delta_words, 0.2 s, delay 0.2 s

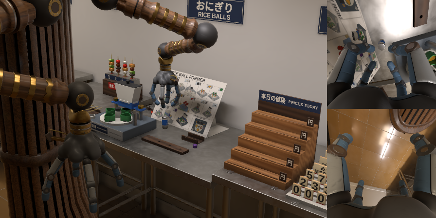R -229 642 1150, 0 100 0, 92 0 38, 195, tips 0 -110 179, 109 0 179, 0 109 179, -109 0 179. L 13 738 2247, 0 100 0, -25 0 -97, 58, tips 0 39 179, 39 0 179, 0 -39 178, -39 0 179. Base. Camera 883, 0 33 95, 100 -1 0

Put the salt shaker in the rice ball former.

R right 0t500500500m500500500r500500500 L right 1 down 45 tipaway 0 close 1t500500500i501500499m500500500r500500500 B500500500
